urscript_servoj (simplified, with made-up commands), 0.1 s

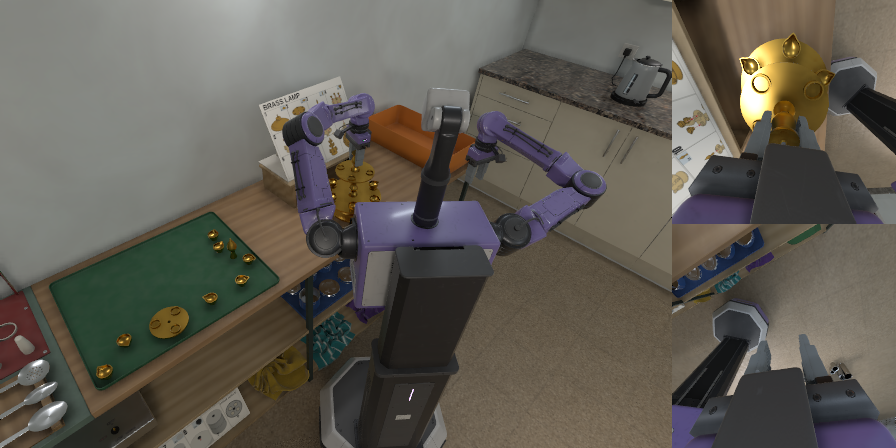R joints 118 68 78 109 -31 -125 60, 456 -308 1029, 0 0 -100, 42 -91 0, 42. L joints 135 14 44 77 -12 -92 -2, 559 109 1039, 1 0 -100, -93 -38 -1, 35. Torso joints 697. Base. Camera -675 296 1832, 74 -8 -67, -7 -100 4
right: servoj([2.0651, 1.1884, 1.3633, 1.9065, -0.5465, -2.1790, 1.0512])
right: rq_move(141)
left: servoj([2.3617, 0.2501, 0.7670, 1.3512, -0.2132, -1.5985, -0.0411])
left: rq_move(159)
set_torso([0.697])
set_base([0.000, 0.000, 0.0000])

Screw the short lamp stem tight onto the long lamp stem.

right: servoj([2.0649, 1.1905, 1.3633, 1.9066, -0.5464, -2.1793, 1.0496])
left: servoj([2.2679, 0.3202, 0.9223, 1.3403, -0.3181, -1.7007, -0.5388])
left: rq_move(176)
set_base([0.000, 0.000, 0.0001])
